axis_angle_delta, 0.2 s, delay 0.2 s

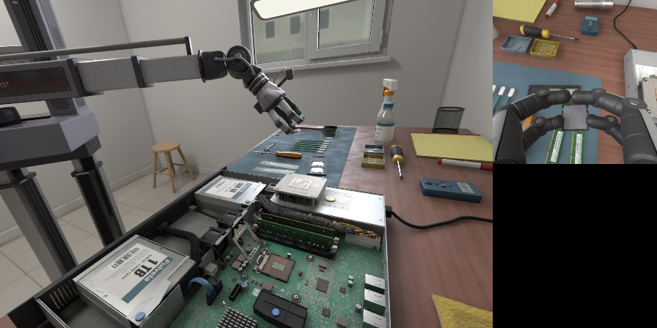R 345 865 899, 41 54 -74, 82 -56 4, 0, tips 19 -12 128, 18 4 126, -18 22 130, -18 -22 131. Camera 894 562 1048, -90 23 -37, 28 96 -9

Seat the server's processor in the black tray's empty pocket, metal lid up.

position: -7.1 4.2 -0.1; rotation: 0.27 0.43 0.86 3.8; thumb: 0.0 0.0 -0.1; index: 0.0 0.0 0.0; middle: 0.0 -1.1 -0.5; ring: 0.0 1.1 -0.5
